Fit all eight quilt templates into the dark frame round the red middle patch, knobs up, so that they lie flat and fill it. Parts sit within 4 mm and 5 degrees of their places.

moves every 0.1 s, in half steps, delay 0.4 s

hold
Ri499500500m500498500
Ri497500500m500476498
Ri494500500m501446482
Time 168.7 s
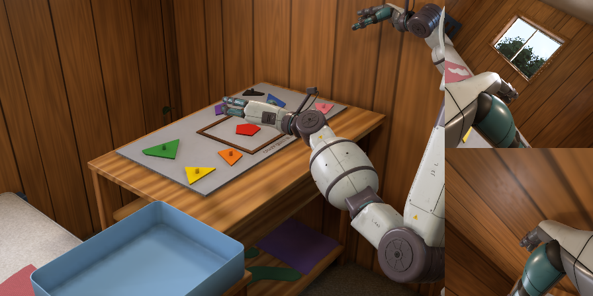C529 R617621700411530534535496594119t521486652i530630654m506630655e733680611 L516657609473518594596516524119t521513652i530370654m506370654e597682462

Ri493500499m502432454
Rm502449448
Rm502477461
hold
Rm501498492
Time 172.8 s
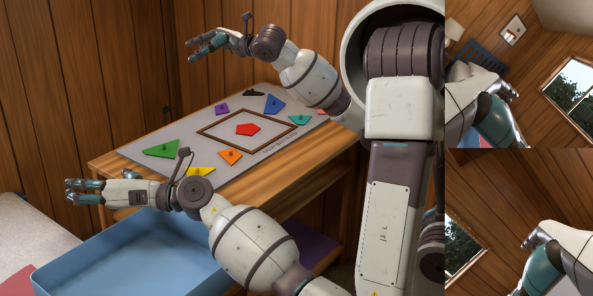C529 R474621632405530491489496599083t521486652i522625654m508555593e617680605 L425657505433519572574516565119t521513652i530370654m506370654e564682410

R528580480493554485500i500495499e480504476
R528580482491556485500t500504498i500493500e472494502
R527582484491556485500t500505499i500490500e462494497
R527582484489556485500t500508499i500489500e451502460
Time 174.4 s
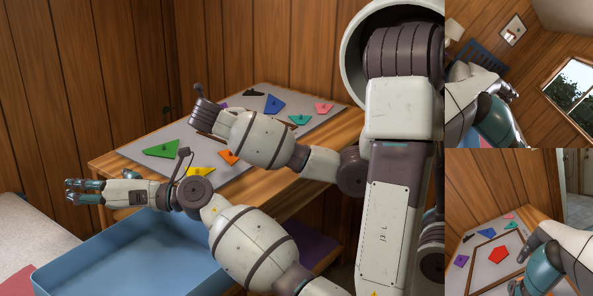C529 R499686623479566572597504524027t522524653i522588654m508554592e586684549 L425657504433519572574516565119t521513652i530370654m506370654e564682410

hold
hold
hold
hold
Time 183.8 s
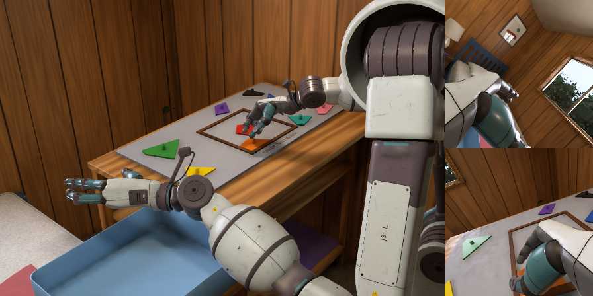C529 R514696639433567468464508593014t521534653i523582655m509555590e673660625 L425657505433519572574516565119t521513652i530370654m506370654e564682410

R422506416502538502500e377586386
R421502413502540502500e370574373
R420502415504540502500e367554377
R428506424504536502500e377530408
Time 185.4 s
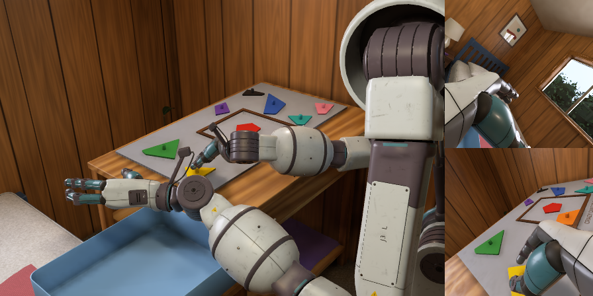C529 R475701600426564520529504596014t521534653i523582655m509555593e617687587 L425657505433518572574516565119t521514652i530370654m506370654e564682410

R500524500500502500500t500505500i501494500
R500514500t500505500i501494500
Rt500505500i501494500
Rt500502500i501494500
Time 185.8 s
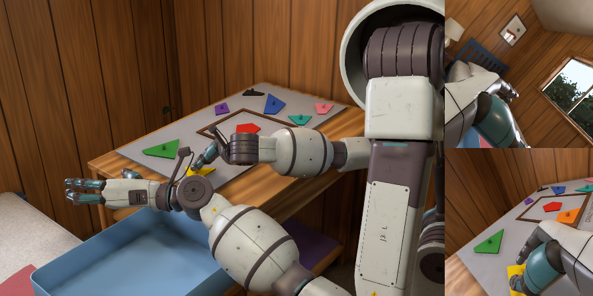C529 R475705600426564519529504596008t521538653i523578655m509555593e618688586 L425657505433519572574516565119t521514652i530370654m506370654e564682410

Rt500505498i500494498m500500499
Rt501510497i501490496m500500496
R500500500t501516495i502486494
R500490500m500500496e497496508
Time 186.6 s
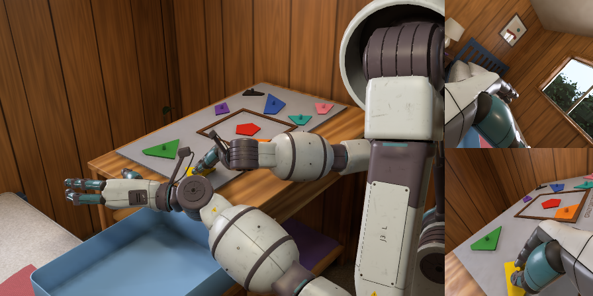C529 R475707600426564520530504595000t521543653i524571655m509555590e618688585 L425657505433519572574516565119t521514652i530370654m506370654e564682410

R521466560500484500500t502515496m500500496e541480563
R533482589498478500500e567470590
R538494605498472500500e584460603
R541502610498470500500t503514495m500501497e590450605
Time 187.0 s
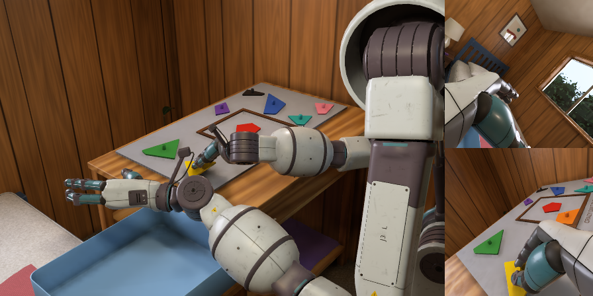C529 R476700601426564519529505596000t521543653i524571655m509555584e619687589 L425657505433519572574516565119t521514652i530370654m506370654e564682410

R541500610498472500500e588438605
R541500610498472500500e584428601
R539502611498470500500e581420597
R539502611498470500500e573414594
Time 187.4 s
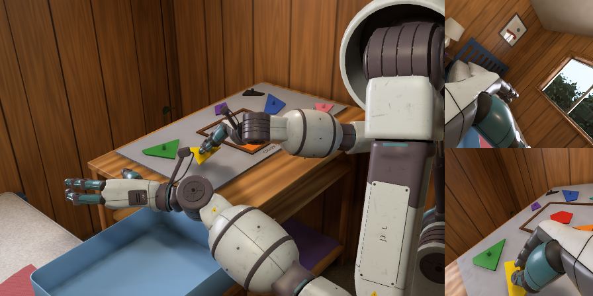C529 R482697620424565506512505599000t521543653i524572655m509555581e634679609 L425657505433519572575516565119t521514652i530370654m506370654e564682410

R539500611498472500500e565408589
R538504603496474500500e554410579
R533506593498476502500e541416565
R524516570498482500500e525440542
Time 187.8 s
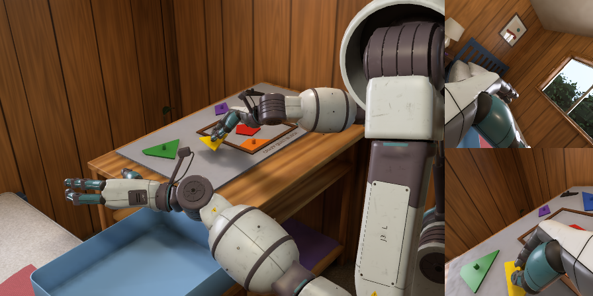C529 R490697642425565490492506599000t521543653i524571655m509556579e650663630 L425657505433518572575516565119t521514652i530370654m506370654e564682410

R518526546498488500500e512468523
R508526521e504490506
R504524506
R498508502
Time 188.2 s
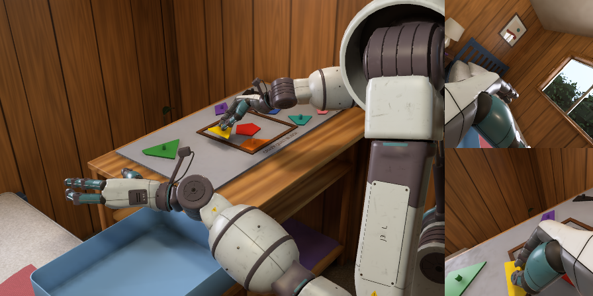C529 R498698662428565476474507596000t521543653i524571655m509556579e658647643 L425657505433519572574516565119t521514652i530370654m506370654e564682410

hold
hold
hold
hold
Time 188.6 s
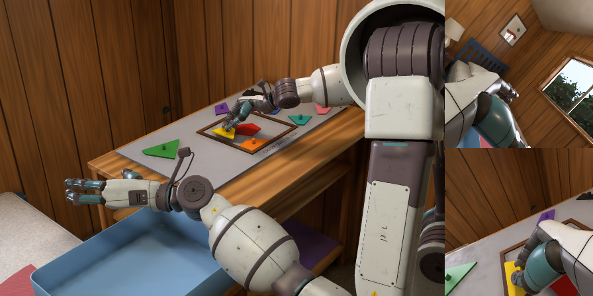C529 R499703666429564473470508595000t521543653i524571655m509556579e658646643 L425657505433518572574516565119t521514652i530370654m506370654e564682410

R500504500504498500500
R500506498506498500500
R500508498504498500500
R500510500
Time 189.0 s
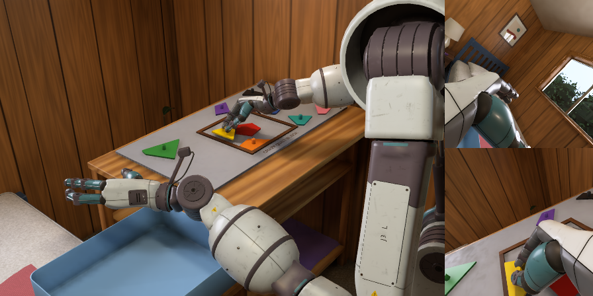C529 R499703666429565473471508595000t521543653i524571655m509556579e658646643 L425657505433519572574516565119t521514652i530370654m506370654e564682410

R500512500
R500512498
R500508496500502500500
R502506496
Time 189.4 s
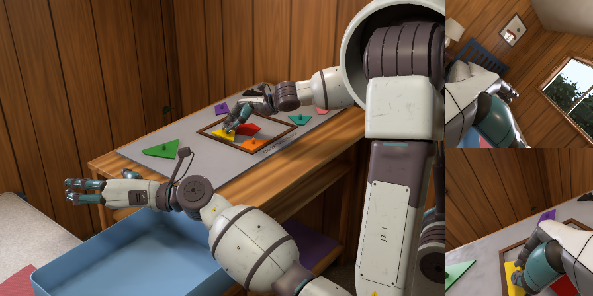C529 R499705666429565474469505595000t521543653i524571655m509556579e658647643 L425657505433519572574516565119t521514652i530370654m506370654e564682410

hold
R500500500
hold
hold
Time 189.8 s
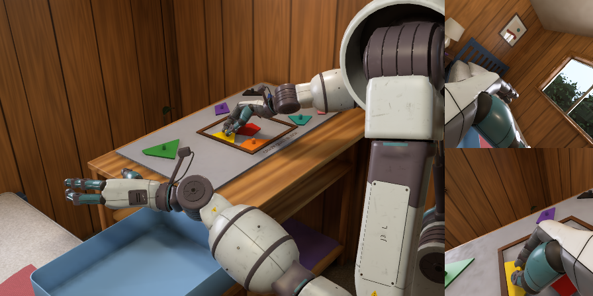C529 R499707665429565474470505595000t521543653i524571655m509556579e658648641 L425657505433519572574516565119t521514652i530370654m506370654e564682410

hold
Rt502509497i502491497
R500500500500500498500t500502499i500498499
Rt500499500i500501500
hold
R500498500t500499500i500501500
hold
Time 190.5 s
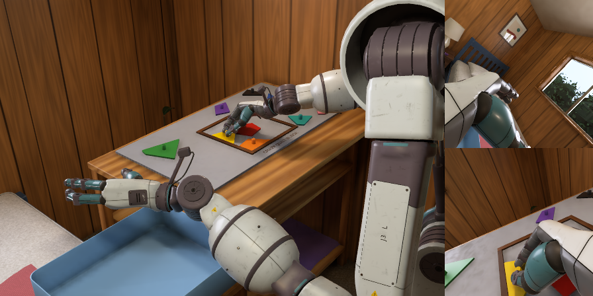C529 R499707665429565474470505595000t521543653i524571655m509556579e658649641 L425657505433519572574516565119t521514652i530370654m506370654e564682410

R500496500t500496500i499503500
R500494500t501492500i499509500m500498504
R500484500t500493500i499508500m500499504
R498476500t500496500m500499509
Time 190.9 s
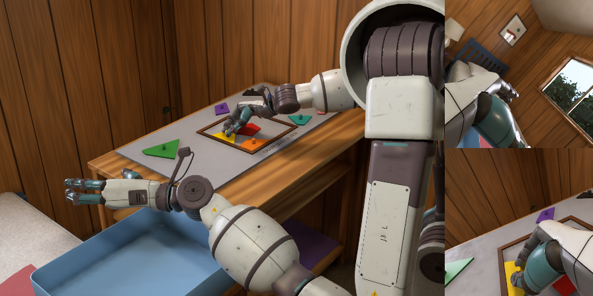C529 R499707665429566474470505595003t521541653i524574655m509556579e658648641 L425657505433519572574516565119t521514652i530370654m506370654e564682410

R492462497m500501506
R481454492m500500504e489486515
R448462478500502502500m500500503e459508505
R417480465m500500503
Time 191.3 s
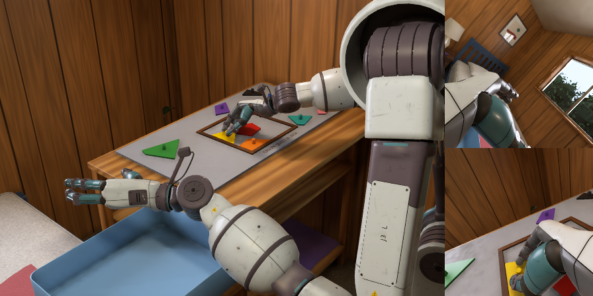C529 R499705665429566474470505595012t521535653i523580655m509554582e658648642 L425657505433519572574516565119t521514652i530370654m506370654e564682410

R397492456500502502500
R393496457500504504500m499500503
R395502456500504504500e401548460
R395502456500504504500m500500502e399538462
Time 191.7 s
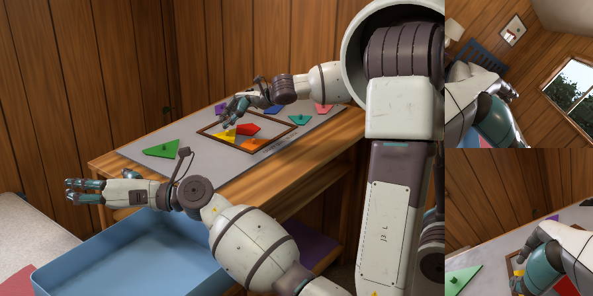C529 R492697662429565474471505595014t521534653i523582655m509554588e650649643 L425657505433518572574516565119t521514652i530370654m506370654e564682410

R395500456500504504500e397534458
R397504456500504504500m500500501e399532454
R407508460e409524455
R424516468502502502500e427518458
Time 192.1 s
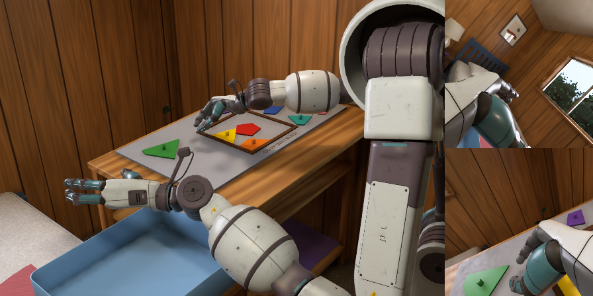C529 R472696654427564475472505596014t521534653i523582655m508554592e634657637 L425657505433519572574516565119t521514652i530370654m506370654e564682410

R457524481e456516468
R485526493500502502500e483512481
R500518500
hold
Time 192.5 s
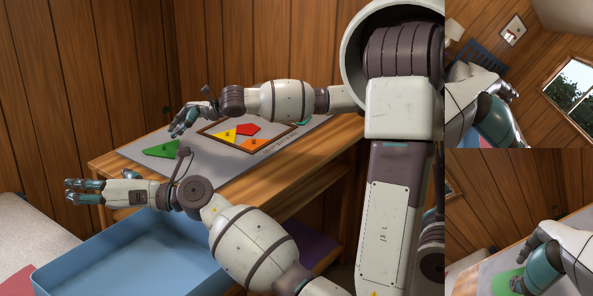C529 R448697644425562476474505596014t521534653i523582655m508554593e610663626 L425657505433519572574516565119t521514652i530370654m506370654e564682410

hold
hold
hold
R500500500
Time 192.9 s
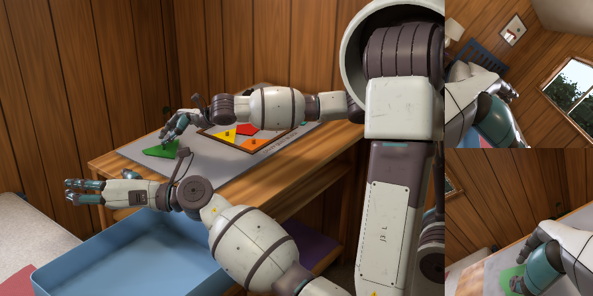C529 R444701642424561477474505597014t521534653i523582655m508554593e608665624 L425657505433518572574516565119t521514652i530370654m506370654e564682410

R500508500t500503500i500496500
R502520500t500504500i500495500
R502526500i500495500
R502526500t500503500i501494500
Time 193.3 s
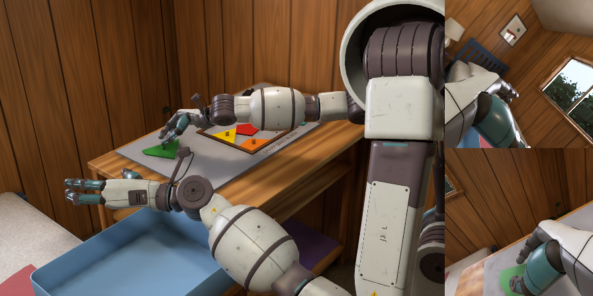C529 R444701642424561477474505597014t521534653i523582655m508554593e608665624 L425657505433519572574516565119t521514652i530370654m506370654e564682410

R500520500t500503500i501495500
R500512498t500503500i501494500
Rt500503500i501495500
Rt500503500i501494500
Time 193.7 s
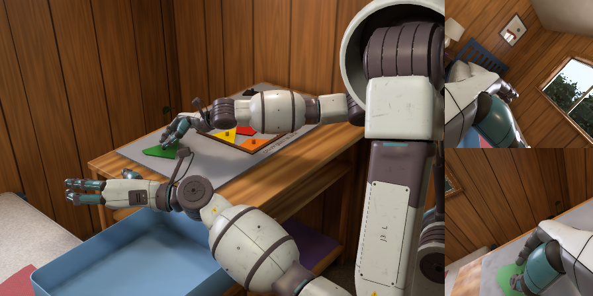C529 R445705642424561477474505597008t521537653i523577655m508554593e608666622 L425657505433519572574516565119t521514652i530370654m506370654e564682410

Rt500499500i500498499
Rt500505499i500494498m500500499
R500496500t501511497i501490496m500499496
R500486500t501515496i502487496
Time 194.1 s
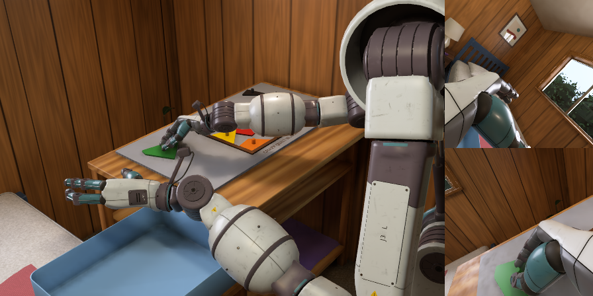C529 R445707642424561477475505597003t522540653i524572655m508554593e608667621 L425657505433518572574516565119t521514652i530370654m506370654e564682410

R500472502i502487495m500500496
R502460502t502514496i503486495m500500496e503486518
R517456511500508500500i502486495m500500496e513492515
R542460527500520500500m500500496e528506502
R567476541500532500500m501500496e541522487
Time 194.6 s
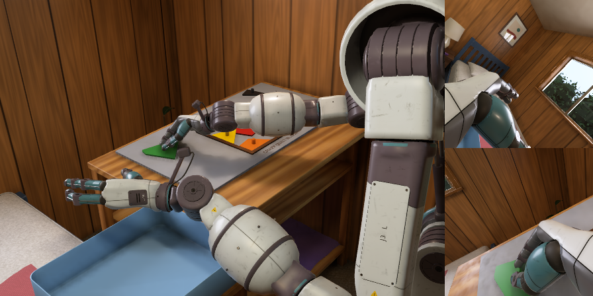C529 R445705642424561477475505597000t521541653i524570655m508553589e608667622 L425657505433519572574516565119t521514652i530370654m506370654e564682410

R582488553500540500500e546528478
R588500557500544500500m500500496e542530471
R589500561500546500500e536526471
R589502561500548500500e530524472
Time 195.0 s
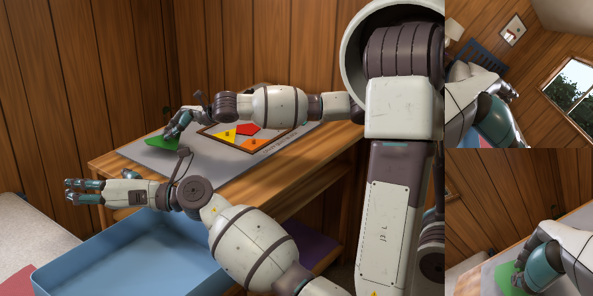C529 R451697646422561485484505599000t521541653i524570655m508554585e614667623 L425657505433519572575516565119t521514652i530370654m506370654e564682410

R589502561500548500500m500501498e522520474
R588504559498548500500e516518475
R587502561500548500500e510516477
R587504561500548498500e506514478
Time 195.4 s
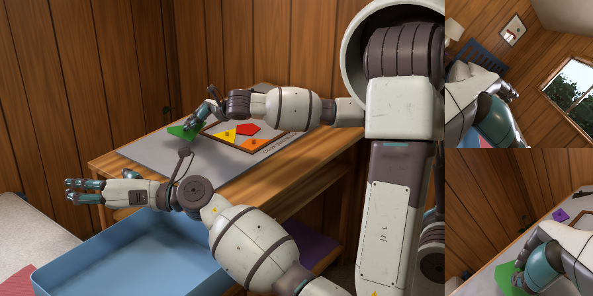C529 R467696658421561506511505599000t521541653i524570655m509554581e621672619 L425657505433518572575516565119t521514652i530370654m506370654e564682410

R587504563500548498500e499512482
R585500563500548500500e495508486
R585504563500548498500e491506487
R583504561500548498500e487504491
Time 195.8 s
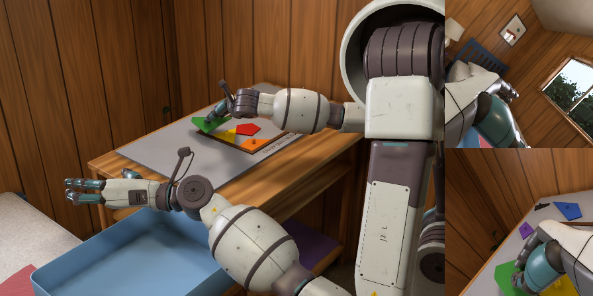C529 R488697674429561534548506588001t521541653i524570655m509555579e626676613 L425657505433519572575516565119t521514652i530370654m506370654e564682410

R577506560500546500500e482502495
R564512549500538500500e484502497
R543522536500526498500
R524528520500516498500
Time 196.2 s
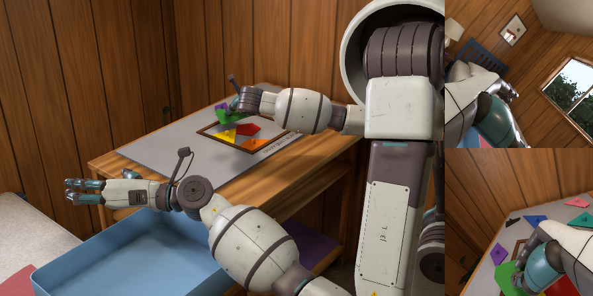C529 R505697686442561553571507570001t521541653i524570655m509555579e626677611 L425657505433518572575516565119t521514652i530370654m506370654e564682410

R511526507
R502518500
hold
hold
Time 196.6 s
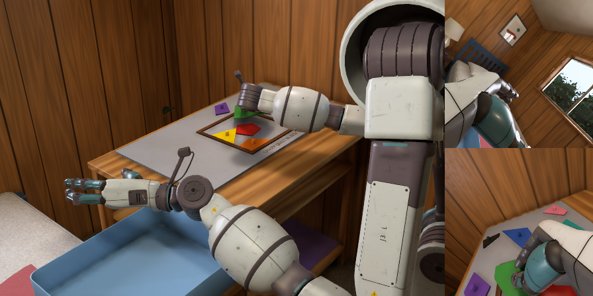C529 R519699697457561566587507549001t521541653i524570655m509555579e624678610 L425657505433519572574516565119t521514652i530370654m506370654e564682410

hold
hold
R502502502498500502500
R506504504496498506500
